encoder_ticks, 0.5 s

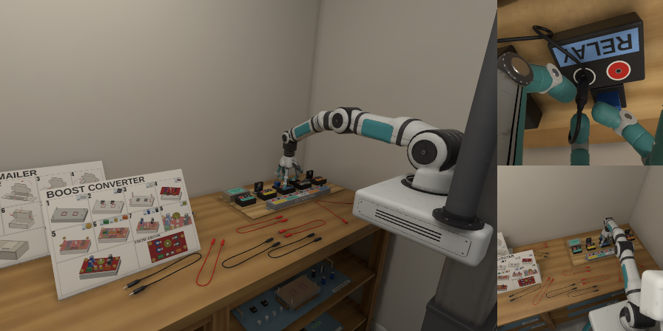R joints 13 77 38 -6 58 -30, 803 -196 75, 9 -12 -99, 94 35 5, 22, tips 0 -19 133, 113 -37 129, 11 15 133, -11 15 133, -113 -36 129. Torso joints 814. Base. Camera -198 864 570, 76 -59 -28, -60 -80 4
2198,2928,2475,1978,2712,1702,22,0,-19,133,113,-37,129,11,15,133,-11,15,133,-113,-36,129,814,0,0,2048

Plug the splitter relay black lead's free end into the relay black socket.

2199,2945,2444,1979,2725,1700,6,0,-10,133,112,-36,129,6,9,133,-6,8,133,-113,-36,129,814,0,0,2048
